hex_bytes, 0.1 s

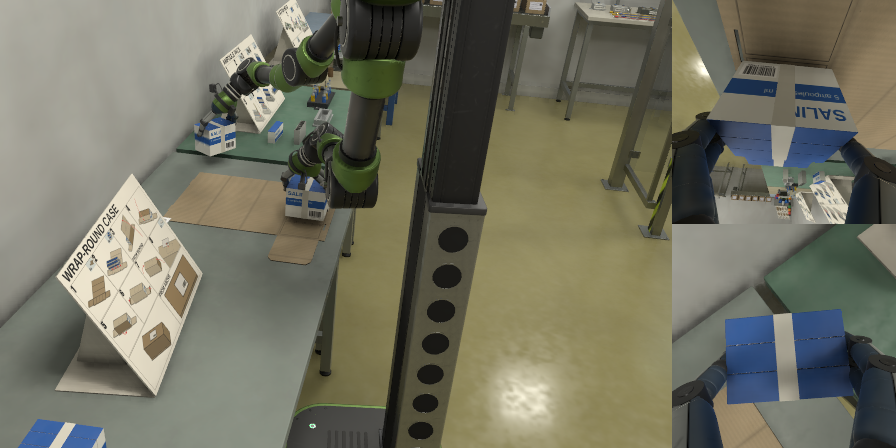R -354 794 2030, -35 88 31, 65 0 76, 105, tips 0 -59 146, 12 63 147, -12 63 147. L -33 816 1654, 7 88 46, -99 0 16, 105, tips 0 60 146, 12 -63 147, -12 -62 147. Base. Camera 908, 3 49 87, 100 -6 0

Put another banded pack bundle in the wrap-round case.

80080080080080080049280080080080080080080080080081480382D800800800492800800800800800800800800800800800800
